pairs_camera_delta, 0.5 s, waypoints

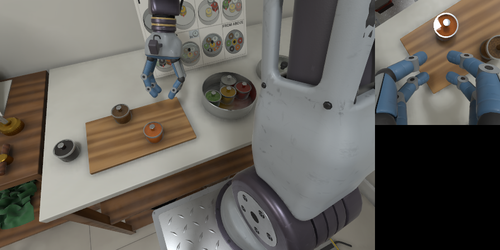R -65 -96 503, -5 87 49, -99 -11 9, 28, tips 18 -22 147, 18 22 146, -18 21 146, -18 -22 147. Camera 472, 0 -57 -82

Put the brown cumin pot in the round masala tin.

position x=-133 y=+29 z=-13 rotation rx=-0.1 ry=-0.3 rz=+0.4 grip=+1 thumb thumb_x=+0 thumb_y=+0 thumb_z=+0 index index_x=+0 index_y=+0 index_z=+0 middle middle_x=+0 middle_y=+0 middle_z=+0 ring ring_x=+0 ring_y=+1 ring_z=-1
